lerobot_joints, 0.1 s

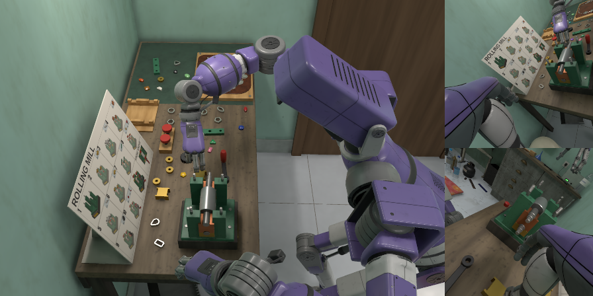R joints 123 52 -95 90 124 -68 -68, 515 -169 101, 0 0 -100, -13 99 0, 44, tips 15 17 124, 23 76 125, 6 76 125, -10 40 66. L joints 132 84 -72 113 107 -78 -7, 448 310 273, 0 0 -100, -77 64 0, 96, tips 15 12 123, 21 -106 124, 4 -106 125, -13 -107 122. Torso joints 319. Base. Camera 407 672 1095, 3 -67 -74, -100 -3 -1
{"right_j1.pos": 123.4, "right_j2.pos": 52.3, "right_j3.pos": -95.0, "right_j4.pos": 89.8, "right_j5.pos": 124.1, "right_j6.pos": -68.3, "right_j7.pos": -68.1, "right_grip.pos": 46, "right_thumb_x.pos": 14.7, "right_thumb_y.pos": 17.2, "right_thumb_z.pos": 124.3, "right_index_x.pos": 23.2, "right_index_y.pos": 75.9, "right_index_z.pos": 125.1, "right_middle_x.pos": 6.1, "right_middle_y.pos": 76.2, "right_middle_z.pos": 125.2, "right_ring_x.pos": -9.9, "right_ring_y.pos": 40.3, "right_ring_z.pos": 66.2, "left_j1.pos": 132.4, "left_j2.pos": 84.2, "left_j3.pos": -71.6, "left_j4.pos": 113.0, "left_j5.pos": 107.3, "left_j6.pos": -77.8, "left_j7.pos": -7.4, "left_grip.pos": 100, "left_thumb_x.pos": 15.0, "left_thumb_y.pos": 12.0, "left_thumb_z.pos": 123.1, "left_index_x.pos": 21.1, "left_index_y.pos": -105.7, "left_index_z.pos": 124.2, "left_middle_x.pos": 4.0, "left_middle_y.pos": -106.2, "left_middle_z.pos": 125.3, "left_ring_x.pos": -12.5, "left_ring_y.pos": -106.9, "left_ring_z.pos": 121.5, "t1.pos": 319.1, "forward.pos": 0.0, "left.pos": 0.0, "turn_left.pos": 0.0}

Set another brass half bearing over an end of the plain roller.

{"right_j1.pos": 118.5, "right_j2.pos": 55.4, "right_j3.pos": -96.6, "right_j4.pos": 93.0, "right_j5.pos": 118.7, "right_j6.pos": -57.2, "right_j7.pos": -60.3, "right_grip.pos": 46, "right_thumb_x.pos": 14.6, "right_thumb_y.pos": 17.2, "right_thumb_z.pos": 123.9, "right_index_x.pos": 23.2, "right_index_y.pos": 76.1, "right_index_z.pos": 125.1, "right_middle_x.pos": 6.0, "right_middle_y.pos": 76.4, "right_middle_z.pos": 125.2, "right_ring_x.pos": -9.9, "right_ring_y.pos": 40.3, "right_ring_z.pos": 66.7, "left_j1.pos": 132.3, "left_j2.pos": 84.2, "left_j3.pos": -71.6, "left_j4.pos": 113.0, "left_j5.pos": 107.2, "left_j6.pos": -77.8, "left_j7.pos": -7.5, "left_grip.pos": 100, "left_thumb_x.pos": 15.0, "left_thumb_y.pos": 12.0, "left_thumb_z.pos": 123.1, "left_index_x.pos": 21.1, "left_index_y.pos": -105.7, "left_index_z.pos": 124.2, "left_middle_x.pos": 4.0, "left_middle_y.pos": -106.2, "left_middle_z.pos": 125.3, "left_ring_x.pos": -12.5, "left_ring_y.pos": -106.9, "left_ring_z.pos": 121.5, "t1.pos": 319.1, "forward.pos": 0.0, "left.pos": 0.0, "turn_left.pos": 0.0}
